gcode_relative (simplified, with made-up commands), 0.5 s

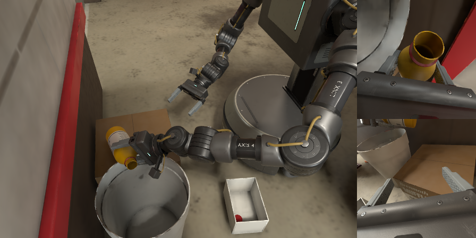R 515 7 357, 79 53 -31, 56 -83 0, 110. L 760 266 442, 84 -32 -44, 41 -16 90, 70. Camera 675 772 1093, -13 -68 -72, -98 21 -2

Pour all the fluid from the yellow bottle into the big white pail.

T2 G91 G1 X3.8 Y-0.9 Z-7.8 A-8.4 B0.3 C3.3 S60.3
